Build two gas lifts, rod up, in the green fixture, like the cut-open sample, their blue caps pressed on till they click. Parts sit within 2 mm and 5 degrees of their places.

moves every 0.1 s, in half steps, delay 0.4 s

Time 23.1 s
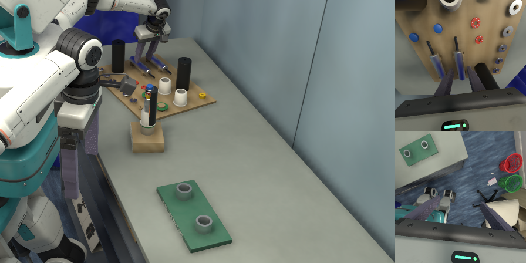C534 R457681471500600500489500401128e414646419 L466762747477593530419500441042e422679684

R500500500 L498534499
L500532500
L500524500
L500516500
L501508498
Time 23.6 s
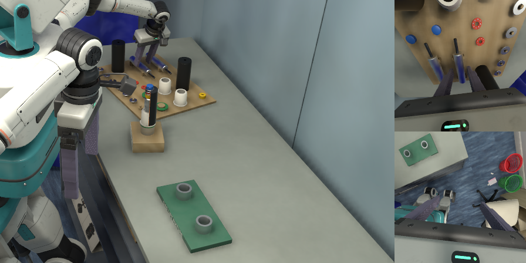C534 R457681471500600500489500401128e414646419 L465766747477593530419500441042e424679684

hold
L500500500
L499500502500500500460
L500500500500500500460
L500500500500500500460
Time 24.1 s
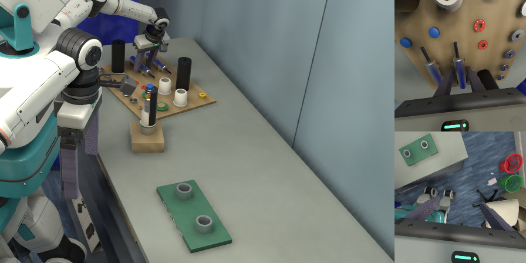C534 R457681471500600500489500401128e414646419 L466771747478593530419500441042e427680683

hold
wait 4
L500500500500500500472
hold
hold
hold
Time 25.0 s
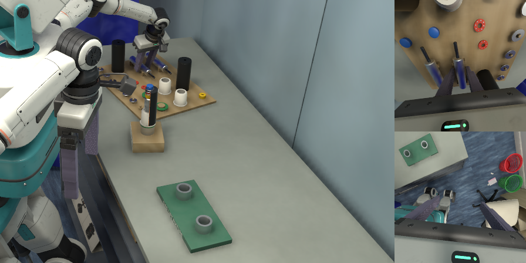C534 R457681471500600500489500401128e414646419 L466771747478593530419500441027e427680683

L500480500
L501458496
L508438478500496500500
L514424454500490500500
L528430425500484500500
L539448398500480500500
L550466384500478500500
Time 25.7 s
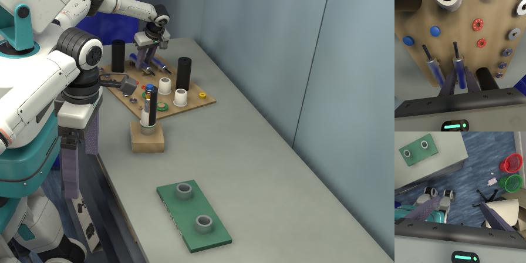C534 R457681472500600500489500401128e414646419 L466767747478593530419500441027e424679684

L557478382499476502500
L560484381499474502500
L563488381499474502500
L564490382499472502500
L565492382500470500500
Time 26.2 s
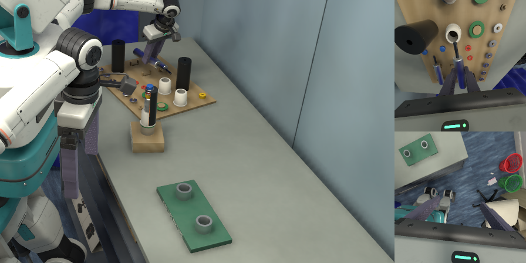C534 R457681471500600500489500401128e414646419 L474751725474593527429501429027e420679684

L565492382498470499500e576482466
L560492381498470499500e578480461
L559492380498470496500
L557494379498470490500
L555494378495470481500
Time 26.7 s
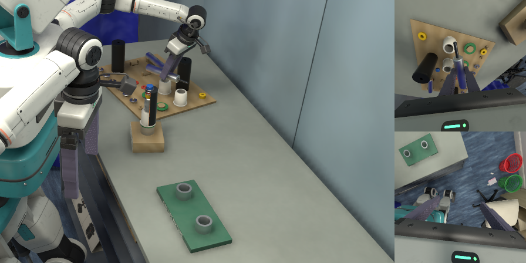C534 R457681471500600500489500401128e414646419 L492748692467593519450501413027e439674679

L552494375493470471500
L548492371493472461500
L543490370492474455500
L538486371496476451500
L532484372499476448500
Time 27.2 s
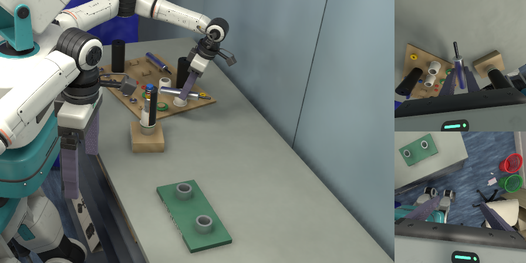C534 R457681471500600500489500401128e414646419 L509746655474596506480501402027e455671670

L526484372500480446500
L521482373501482444500
L516480372503488443500e556488450
L514478372504492444500
L508476373504496447500
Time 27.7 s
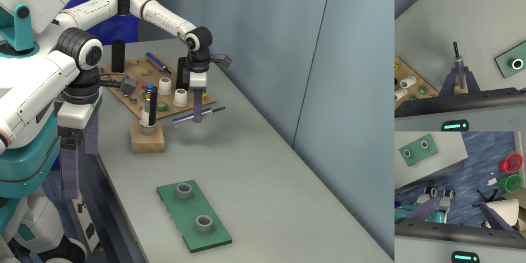C534 R457681471500600500489500401128e414646419 L519744623513599502503502400027e453671671

L505476373506500448500e590496373
L506476371505500450500e583502346
L505476370504500454500e565516337
L505480370504500460500e542494318
L508486370503502464500e516466309
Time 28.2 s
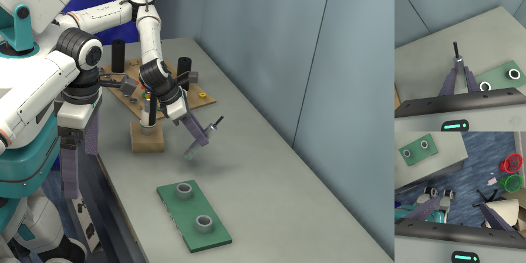C534 R457681471500600500489500401128e414646419 L523738584566575510514501401027e476669646

L511496375503502474500e492470326
L511514391503502484500e483504368
L510532428501502493500e488530423
L506544464e493534461
L503538487
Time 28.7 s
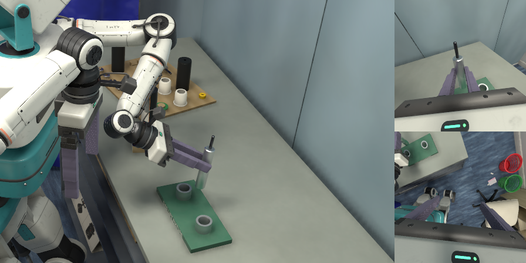C534 R457681471500600500489500401128e414646419 L525734552589545513514500401027e486667606

L500526497
L499514502500500500500
hold
hold
L497500500
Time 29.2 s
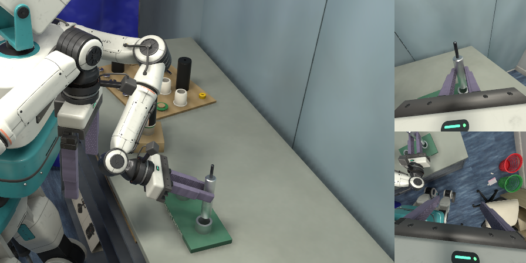C534 R457681471500600500489500401128e414646419 L527742535592538513514500401027e483673584

L496504502
L496508502
L497510500
L499512502
L499514502
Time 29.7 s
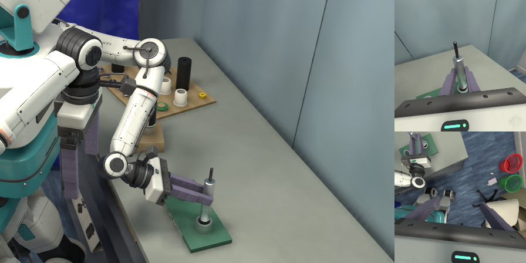C534 R457681471500600500489500401128e414646419 L527744535592538513514500401027e483674584

L500520500
L498524499
L498524499
L499522502
L499518502
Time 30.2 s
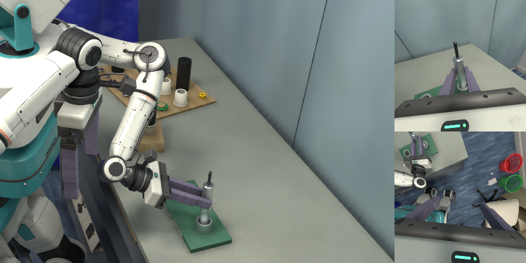C534 R457681471500600500489500401128e414646419 L527747535592537513514500401027e483676584

L497514500
hold
hold
hold
L500500500500500500500
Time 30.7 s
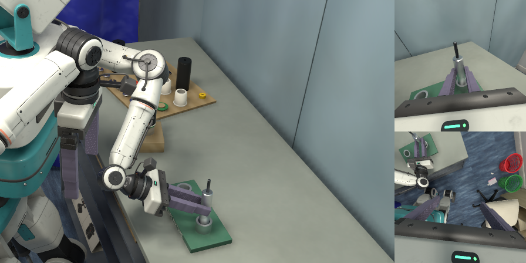C534 R457681471500600500489500401128e414646419 L527753535592537513514500401027e482681582

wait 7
L500500500500500500517
hold
hold
hold
hold
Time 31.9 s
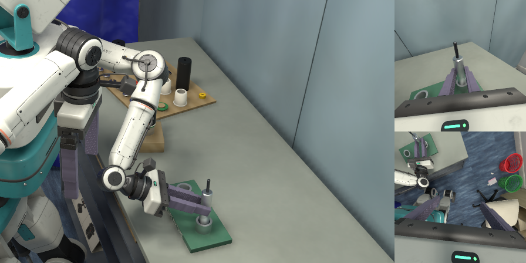C534 R457681471500600500489500401128e414646419 L527753535592536513514500401027e482681582

hold
hold
hold
hold
hold
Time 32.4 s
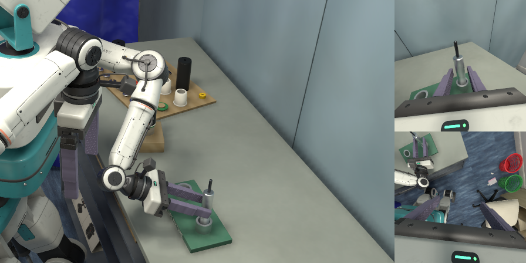C534 R457681471500600500489500401128e414646419 L527753535592536513514500401044e482681582

hold
hold
hold
hold
hold
